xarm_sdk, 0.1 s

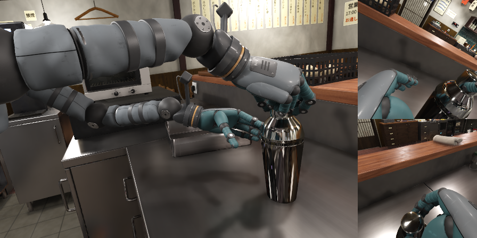R 718 -1 203, 33 52 -79, 86 -51 2, 35, tips 16 21 124, 24 71 125, 7 70 125, -10 43 56, -22 42 51. L 679 67 121, 50 -76 -41, -84 -55 0, 96, tips 15 12 123, 21 -102 125, 4 -107 125, -13 -107 121, -29 -104 102. Camera 533 -424 316, -4 96 -26, 99 0 -12
right.set_servo_cartesian([717.7, -1.2, 202.8, 178.3, -37.9, 60.3])
right.set_gripper_position(311)
right.move_thumb(16.2, 20.6, 124.4)
right.move_index(23.9, 71.3, 125.3)
right.move_middle(6.8, 70.2, 125.4)
right.move_ring(-10.3, 43.0, 56.1)
right.move_little(-21.9, 41.7, 51.2)
left.set_servo_cartesian([679.0, 67.1, 121.3, -179.6, -66.0, -57.3])
left.set_gripper_position(850)
left.move_thumb(14.9, 12.1, 123.0)
left.move_index(21.3, -102.3, 125.4)
left.move_middle(4.2, -106.7, 125.1)
left.move_ring(-12.7, -107.0, 121.2)
left.move_little(-28.5, -104.4, 102.3)

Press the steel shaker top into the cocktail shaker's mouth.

right.set_servo_cartesian([716.9, -3.3, 190.4, 178.6, -37.5, 60.2])
right.set_gripper_position(181)
right.move_thumb(18.7, 57.3, 111.5)
right.move_index(21.1, 52.9, 120.4)
right.move_middle(5.6, 52.3, 118.5)
right.move_ring(-10.6, 42.5, 55.6)
right.move_little(-21.2, 40.8, 52.0)
left.set_servo_cartesian([679.0, 67.0, 121.4, -179.7, -66.0, -57.2])
left.move_index(21.4, -105.5, 124.1)
left.move_ring(-12.7, -107.2, 121.1)
left.move_little(-28.4, -104.5, 102.3)
